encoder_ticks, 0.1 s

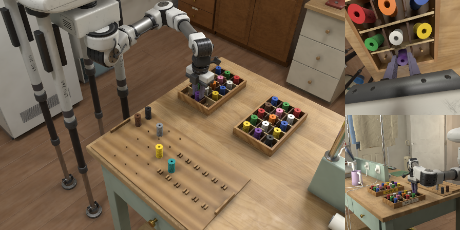R joints -98 94 83 126 82 94 62, 556 220 955, -1 0 -100, 100 0 -1, 25. Torso joints 642. Base. Camera 1236 -663 1874, -50 53 -69, 73 69 1
933,3113,2987,3479,2985,3118,2750,25,642,0,0,2048

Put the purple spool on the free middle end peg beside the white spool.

933,3112,2989,3479,2986,3118,2749,35,642,0,0,2048
